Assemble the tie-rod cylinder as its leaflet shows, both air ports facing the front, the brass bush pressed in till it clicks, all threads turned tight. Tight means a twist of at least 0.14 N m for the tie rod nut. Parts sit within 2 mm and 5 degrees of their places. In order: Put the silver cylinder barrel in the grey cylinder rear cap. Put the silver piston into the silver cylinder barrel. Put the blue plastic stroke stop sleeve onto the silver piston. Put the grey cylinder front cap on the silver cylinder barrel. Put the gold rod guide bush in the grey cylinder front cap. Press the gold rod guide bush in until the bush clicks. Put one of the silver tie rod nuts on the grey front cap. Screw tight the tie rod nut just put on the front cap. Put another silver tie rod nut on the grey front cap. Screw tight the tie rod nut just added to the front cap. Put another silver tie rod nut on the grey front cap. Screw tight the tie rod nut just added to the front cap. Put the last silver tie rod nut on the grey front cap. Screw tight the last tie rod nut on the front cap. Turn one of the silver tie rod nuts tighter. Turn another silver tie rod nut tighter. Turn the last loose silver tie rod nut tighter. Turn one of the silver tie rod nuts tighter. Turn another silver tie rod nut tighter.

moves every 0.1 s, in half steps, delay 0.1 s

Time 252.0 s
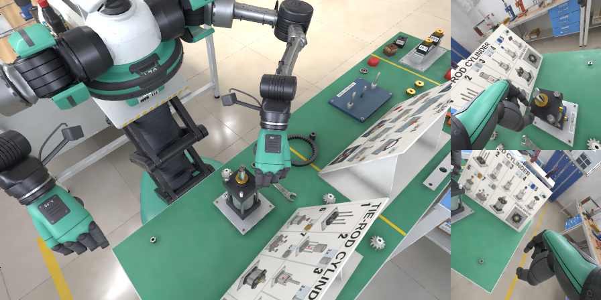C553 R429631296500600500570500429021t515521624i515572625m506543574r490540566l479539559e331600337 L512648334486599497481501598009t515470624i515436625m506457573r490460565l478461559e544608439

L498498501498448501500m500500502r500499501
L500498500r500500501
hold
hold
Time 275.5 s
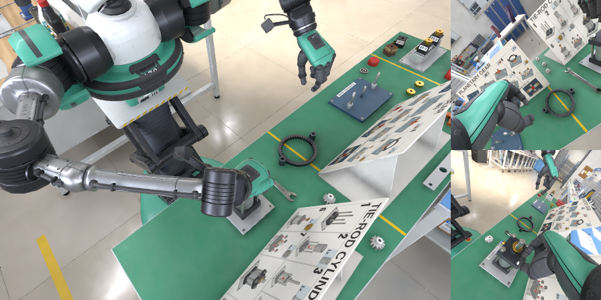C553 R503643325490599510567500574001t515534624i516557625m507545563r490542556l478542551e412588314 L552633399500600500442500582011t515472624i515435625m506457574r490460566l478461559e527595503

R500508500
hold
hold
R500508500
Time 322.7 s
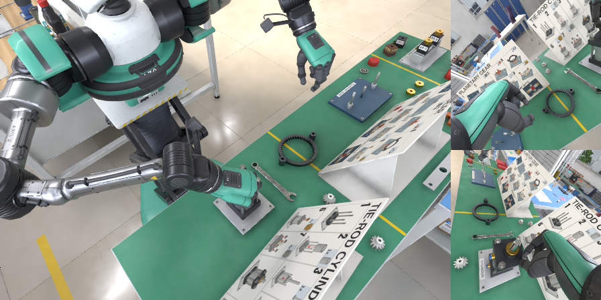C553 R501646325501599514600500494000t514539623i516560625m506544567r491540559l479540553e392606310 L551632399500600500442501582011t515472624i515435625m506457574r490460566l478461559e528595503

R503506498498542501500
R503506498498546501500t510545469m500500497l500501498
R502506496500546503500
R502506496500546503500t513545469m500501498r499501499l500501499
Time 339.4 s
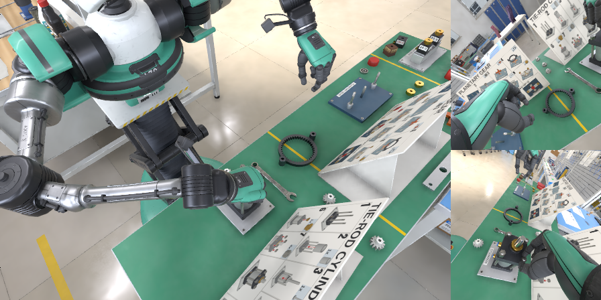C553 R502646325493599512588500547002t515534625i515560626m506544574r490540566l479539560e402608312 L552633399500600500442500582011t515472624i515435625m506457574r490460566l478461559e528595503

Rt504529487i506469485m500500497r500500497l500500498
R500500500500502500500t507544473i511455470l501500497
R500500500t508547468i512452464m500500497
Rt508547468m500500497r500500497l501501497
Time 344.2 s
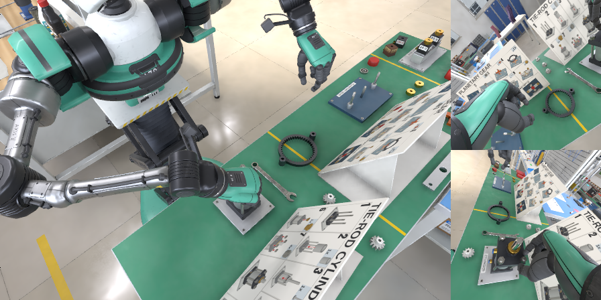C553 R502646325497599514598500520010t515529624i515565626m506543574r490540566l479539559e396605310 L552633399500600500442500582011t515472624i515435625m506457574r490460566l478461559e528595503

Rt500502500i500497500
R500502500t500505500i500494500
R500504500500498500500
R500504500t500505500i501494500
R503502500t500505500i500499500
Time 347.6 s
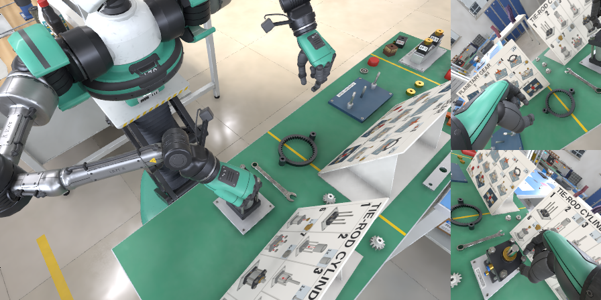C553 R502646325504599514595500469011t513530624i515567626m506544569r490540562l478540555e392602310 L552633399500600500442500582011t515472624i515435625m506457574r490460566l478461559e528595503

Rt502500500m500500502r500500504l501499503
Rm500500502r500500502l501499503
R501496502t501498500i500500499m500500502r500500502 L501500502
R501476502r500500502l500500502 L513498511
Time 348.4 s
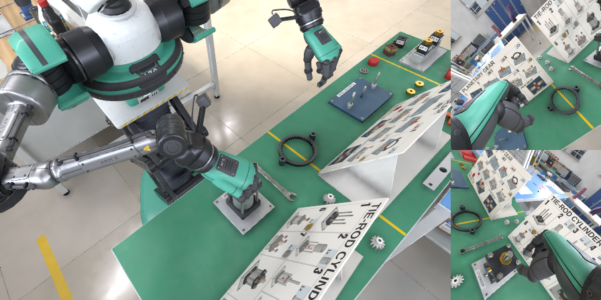C553 R502632325504599513596499472012t515528624i515565626m507544573r490540566l478539559e392596310 L558631404500600500443500582011t515472624i515435625m506457574r490460566l478461559e525594506

R502472523482458493500 L518496514
R500492530480448493500m500499501 L509498506
R500500530480444493500
R500502530479444491500
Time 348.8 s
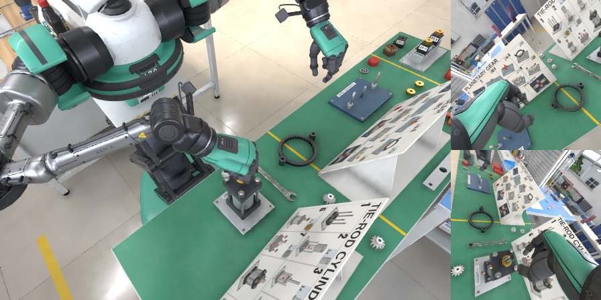C553 R502629331507600500600493507011t515528624i515565626m507543574r490540566l478539559e393596310 L561631406500600500443500582011t515472624i515435625m506457574r490460566l478461559e524594507

R500504530479446491500e500506500
R500504530479446491500e503504500
R500502530481446491500e508508501 L498500501
R500502530481446491500e511510502
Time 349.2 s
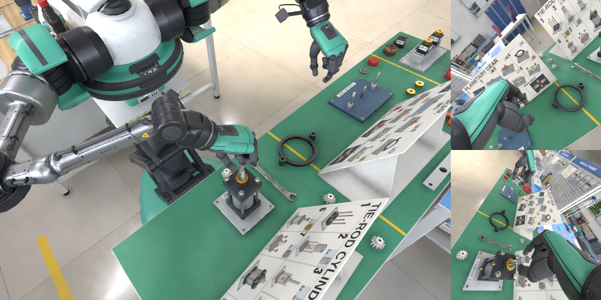C553 R502629337517598487585492551011t515528624i515565626m507543574r490540566l478539559e394598310 L561631406500600500443500582011t515472624i515435625m506457574r490460566l478461559e524594507

R500504527479444491500e513510501
R498504528479444491500e516510501
R499508526480448493500e517512503
R500528520485462493500e510516503
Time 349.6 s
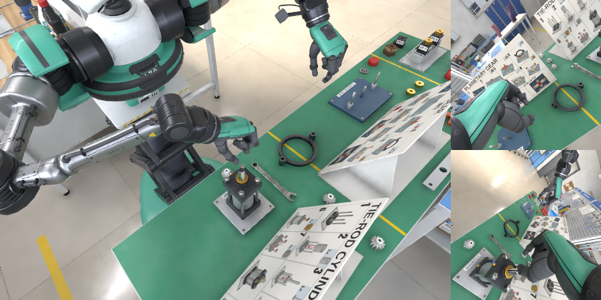C553 R503631343530594481559498581011t515528624i515565626m507543574r490540566l478539559e397600310 L561631406500600500443500582011t515472624i515435625m506457574r490460566l478461559e524594507

R499550513492476496500
R498550507
R498534501498498501500
R500516500
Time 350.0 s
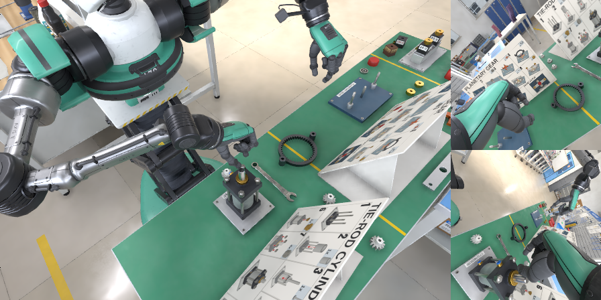C553 R503639344532593480553500585011t515528624i515565626m507543574r490540566l478539559e397604310 L561631406500600500443500582011t515472624i515435625m506457574r490460566l478461559e524594507

R500504500500500500500
hold
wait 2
R500500500
hold
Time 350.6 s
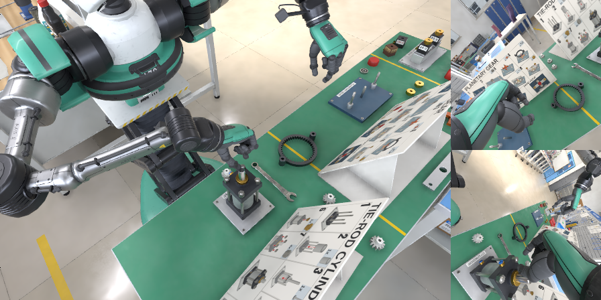C553 R503640344532593480553500585011t515528624i515565626m507543574r490540566l478539559e397604310 L561631406500600500443500582011t515472624i515435625m506457574r490460566l478461559e524594507

hold
R498500501500508500500t500502500i500498500
R500502503500518500500
R501504502500526500500
R501504502500534500500
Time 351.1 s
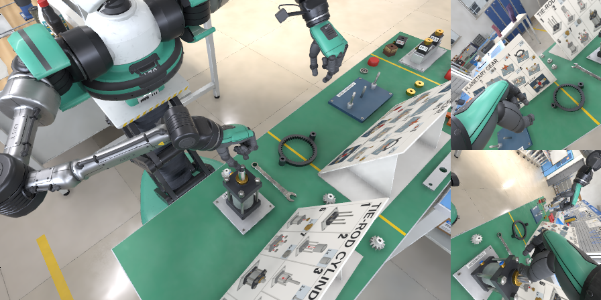C553 R503641344529593477562500578009t515530624i515564626m507543574r490540566l478539559e396604310 L561631406500600500443500582011t515472624i515435625m506457574r490460566l478461559e524594507

R501504502498538501500
R501504504497538500500
R501504504499536498500e507488500
R500504503500534500500
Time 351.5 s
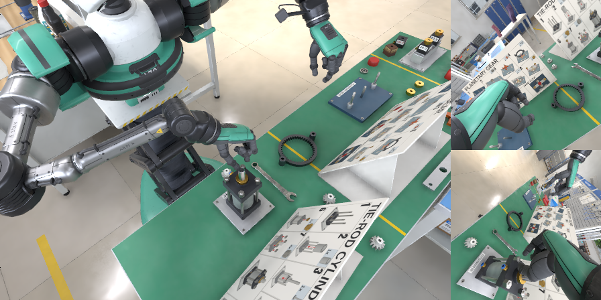C553 R503642345521593469583500555008t515530624i515564626m507543574r490540566l478539559e397602310 L561631406500600500443500582011t515472624i515435625m506457574r490460566l478461559e524594507

R501506502500530500500
R501508502500522500500
R500516500500512500500
R500520500
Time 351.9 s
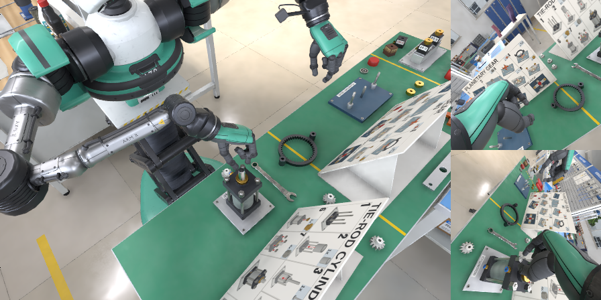C553 R503644345516593467590500544008t515530624i515564626m507543574r490540566l478539559e398602310 L561631406500600500443500582011t515472624i515435625m506457574r490460566l478461559e524594507

R498514501
hold
hold
hold
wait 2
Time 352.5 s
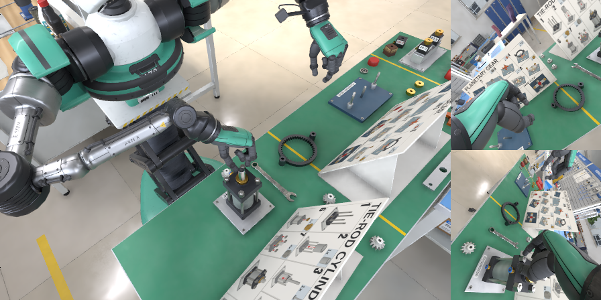C553 R503646345516593467590500544008t515530624i515564626m507543574r490540566l478539559e398603310 L561631406500600500443500582011t515472624i515435625m506457574r490460566l478461559e524594507

hold
R500502500500494500500t500505500i500494500
R500504500500490500500
R502504499t500505500i501493500
R502502499t500505500i500498499
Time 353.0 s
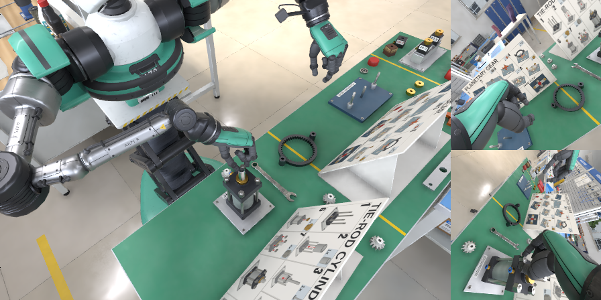C553 R503646345518593467588500548003t514534625i515560626m507543574r490540566l478539559e398603310 L561631406500600500443500582011t515472624i515435625m506457574r490460566l478461559e524594507

Rt501502500i501496499
R500502500t503520492i504478491m500500499r500500498l501500499
Rt506538480i509461478m500500497r500500497l501501498
Rt509549466i512451463l501501497
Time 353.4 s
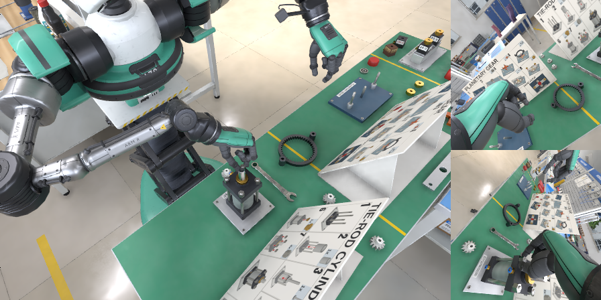C553 R503646345518593467588500548000t515536624i516557626m507543573r490540565l479539558e398603310 L561631406500600500443500582011t515472624i515435625m506457574r490460566l478461559e524594507

Rt507545472i510456469m500500497r500500497
R500502500500502500500t509547468i512453464m500500497r500500497l501500498
R503502500500506500500i512452463m500500497l500500498
R504504502498514501500i512451463m500500497r500500497l500500498
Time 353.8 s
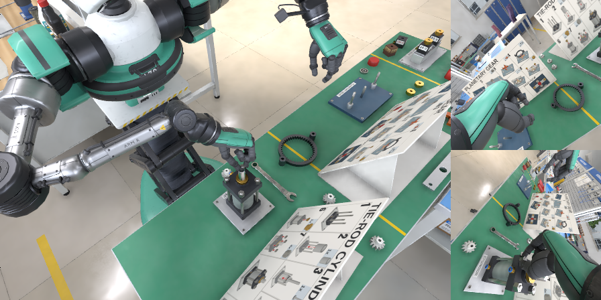C553 R503646344517593467590500544000t515538623i516559625m507543569r490540561l479540555e398603310 L560631406500600500443500582011t515472624i515435625m506457574r490460566l478461559e524594507

R505504504498526501500t508545469m500500497l500500498
R505504504498538501500
R507504502500544500500t508544470m500500497r500501497l500501498
R507504502500544500500
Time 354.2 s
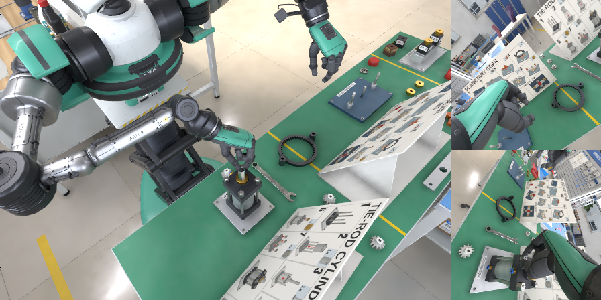C553 R503647345508593464597500522000t514539623i516559625m507544566r490540559l479540553e403604311 L560631406500600500443500582011t515472624i515435625m506457574r490460566l478461559e524594507

R508504501498544501500e543496511
R508504501498544501500m500501498r500501499l500501499
R507504500498544501500
R506504498498544501500
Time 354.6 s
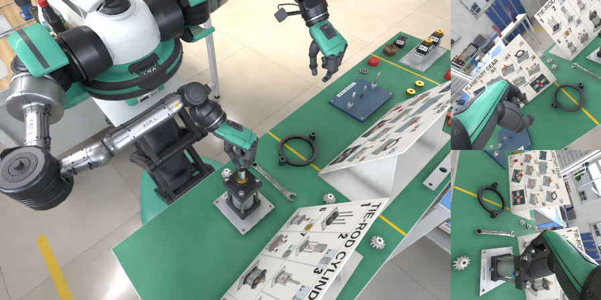C553 R503647345497593463600499491000t513538623i516559625m507544563r490541557l478541552e411604314 L560631406500600500443500582011t515472624i515435625m506457574r490460566l478461559e524594507

R508504497498546501500r500501499
R506504495498546501500i512451465
R505504496497540502500
R504504495498532504500t512545469r499501499e533496515
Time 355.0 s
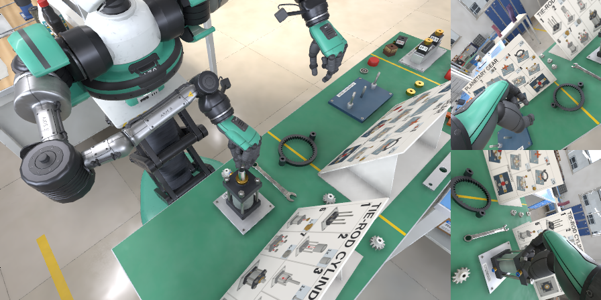C553 R504647346487593466592499461000t511538623i516558625m507545563r490542556l478542551e421604317 L560631406500600500443500582011t515472624i515435625m506457574r490460566l478461559e524594507

R502504493500518503500
hold
hold
hold
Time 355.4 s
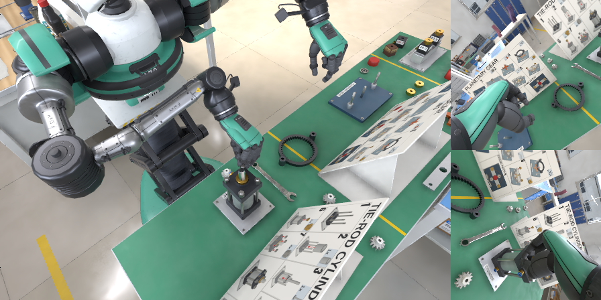C553 R505647346484593467589499454000t521552618i517554623m507545563r489543556l478542551e423604319 L561631406500600500443500582011t515472624i515435625m506457574r490460566l478461559e524594507

R492500493t501528480i510457468
R494498495t499518489i507467480m500500502r500499502l500499501
R494496495t495497501i502489496m500500504r500499504l501497503
R491494494t493480506i499507501m499499510r501497507l501498507
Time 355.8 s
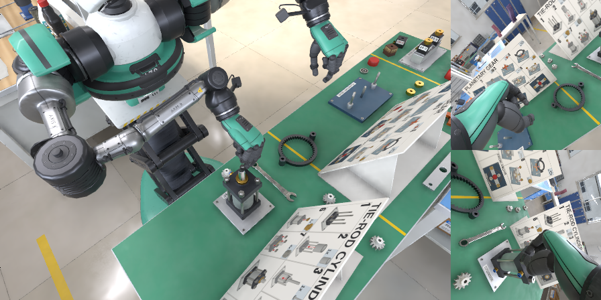C553 R505647346483593467589500454000t522550619i517554624m507544566r490542559l478540553e423604319 L561631406500600500443500582011t515472624i515435625m506457574r490460566l478461559e524594507

Rt492479506i498510502r500498508
R492496493498500501500t492478506i498510502
Rt493484503i499508501m500500502r500501503l500500502
Rt498495501m500500501r500500501
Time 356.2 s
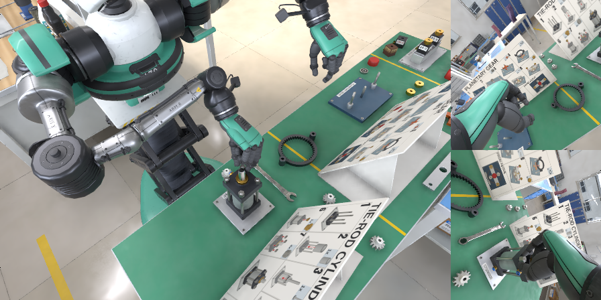C553 R503646345483593467589500454012t514527625i515564626m506544573r490540565l478539559e423603318 L560631405500600500443500582011t515472624i515435625m506457574r490460566l478461559e524594507

R500500500t500501500i500501500m500500501r500500501
Ri500499500
hold
hold
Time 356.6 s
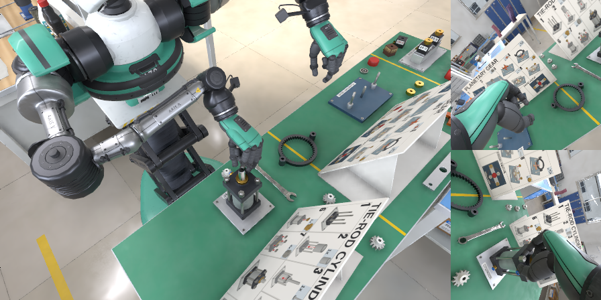C553 R504646345483593467589500454010t515529625i515565626m506544574r490540566l478539559e423603318 L561631406500600500443500582011t515472624i515435625m506457574r490460566l478461559e524594507

R498498501502470499500
R496498501503440500500
R493498498503428500500
R493498498502426499500e424496474
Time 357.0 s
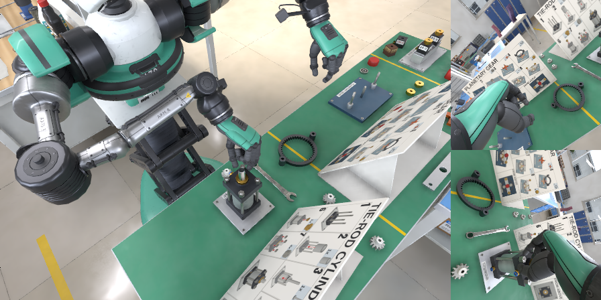C553 R504646345497593463600501494010t515529625i515565626m506544574r490540566l478539559e413604314 L561631406500600500443500582011t515472624i515435625m506457574r490460566l478461559e524594507

R493500498502424499500
R494500499502430499500
R497500500503456498500
hold
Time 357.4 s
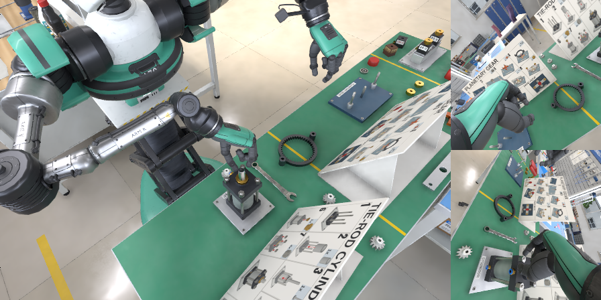C553 R503646345513593465594500534010t515529625i515565626m506544574r490540566l478539559e401603311 L561631406500600500443500582011t515472624i515435625m506457574r490460566l478461559e524594507

hold
hold
R500502500500498500500t500506500i500494500
R497504500
R500504500i500494500
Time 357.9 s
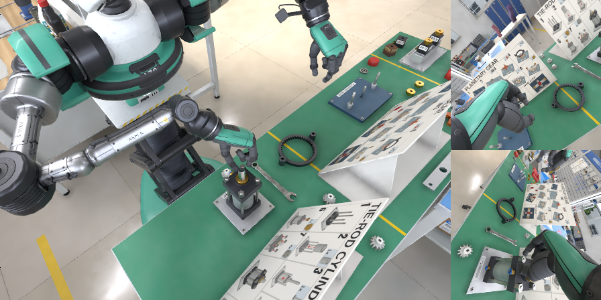C553 R503646345513593465594500535004t514533625i515561626m506544574r490540566l478539559e400604311 L561631406500600500443500582011t515472624i515435625m506457574r490460566l478461559e524594507

Rt501506500i501495500
Rt501502499i500497499
Rt503521492i504479492m500500499r500500499l501500499
Rt506539479i508463478m500500497r500500497l501500497
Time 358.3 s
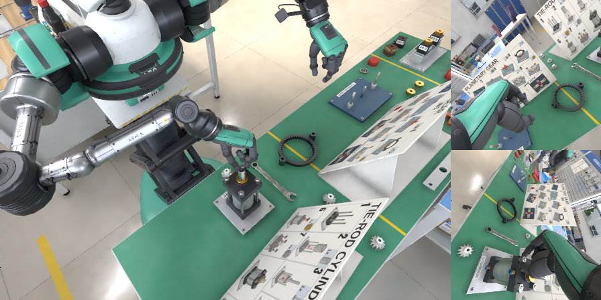C553 R503646345513593465594500535001t514535625i516558626m506544574r490540566l478539559e400604311 L561631406500600500443500582011t515472624i515435625m506457574r490460566l478461559e524594507

Rt507544473i509458471
Rt508547469i509455467m500500497r500500497
R501500502501502502500i510456468m500500497r500500497l501501498
R501502502500508500500t507540477i508461475m500500497l501501498
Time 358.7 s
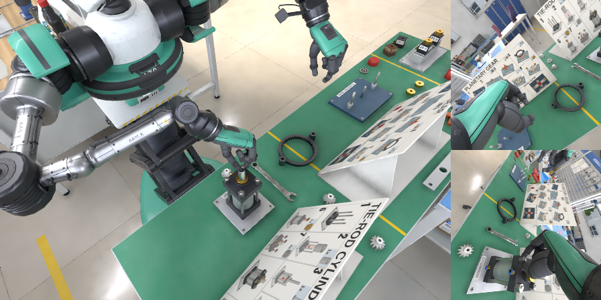C553 R503646344513593465594500534000t514538624i516558625m506544570r490540562l479539556e400604311 L560631406500600500443500582011t515472624i515435625m506457574r490460566l478461559e524594507

R504504502500514500500t508541475i509458472m500500497r500500497l500501498
R504504502498526501500t509545470i511455467m500500497r500500497l500500498
R506504501498538501500t510547468i511454465m500500497l500500498e535496507
R506504501498544501500m500500497r500501497l500501498
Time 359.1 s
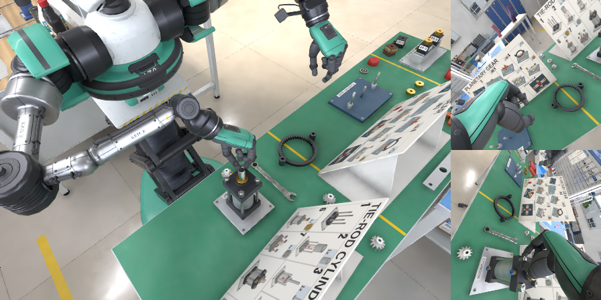C553 R503647345508593464598500520000t512538623i516558625m506544567r490540559l479540554e405604312 L560631406500600500443500582011t515472624i515435625m506457574r490460566l478461559e524594507

R506502501498544501500t513547468i511454467m500500497l500501498
R504502499498538501500m500500497
R503502498498530501500
R503502498498518501500t516547467i511455468m500501499r500501499l500501499
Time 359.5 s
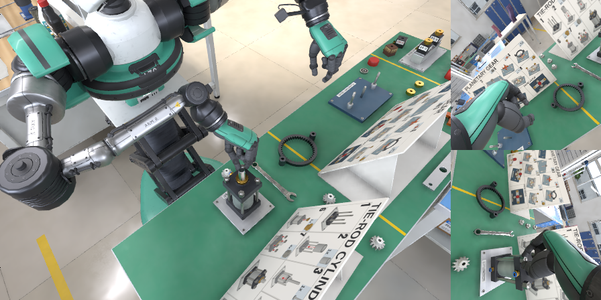C553 R504647345498593463600499492000t509537623i517557624m506544564r490541557l478541551e412604314 L561631406500600500443500582011t515472624i515435625m506457574r490460566l478461559e524594507

hold
hold
R502500496t513539479i507464479r500501500
R502498496t505514495i502487495r499500500
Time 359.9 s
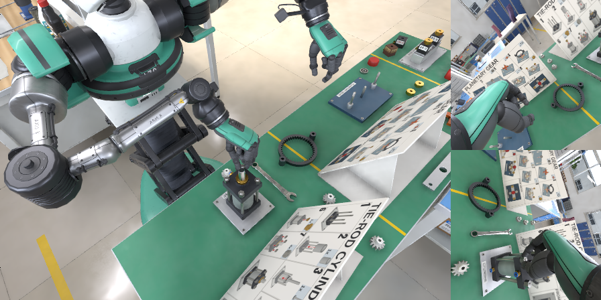C553 R504647345496593463599499487000t509537623i517557624m506545563r490542556l478542551e413604314 L560631406500600500443500582011t515472624i515435625m506457574r490460566l478461559e524594507

R500496497500500503500t500499500i500501500r500499500
R496494498r500499500
Rt499499499i499503500
Ri500502500
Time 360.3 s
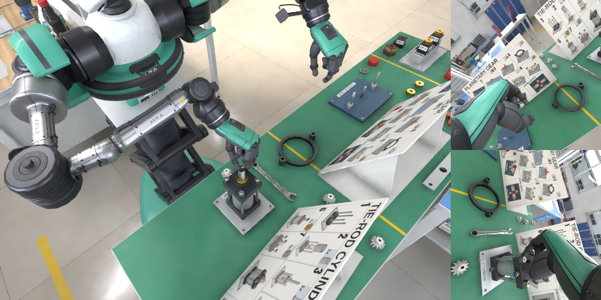C553 R504646345495593463599500487003t509535623i517560625m506545563r490541556l478542551e412604314 L561631406500600500443500582011t515472624i515435625m506457574r490460566l478461559e524594507

R500500500t500496500i500503500
R500500500t500497500
Ri500502499
Rt503496501i499501500m500499504r500499502l500500502
Rt505497501m500500506r500499506l500498505
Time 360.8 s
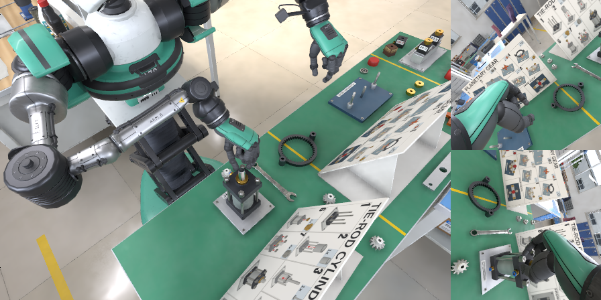C553 R503646345495593463599500487008t510530624i516564624m506544565r490540557l478542552e413604314 L561631406500600500443500582011t515472624i515435625m506457574r490460566l478461559e524594507

Rt505498501i499500501m500500506r500499505l501497505
R500496500t503498501i499501501m500498505l500499504
R500476500t502499500m500498504r500501504l500500502
R500454500m500499504l500500502 L498498497
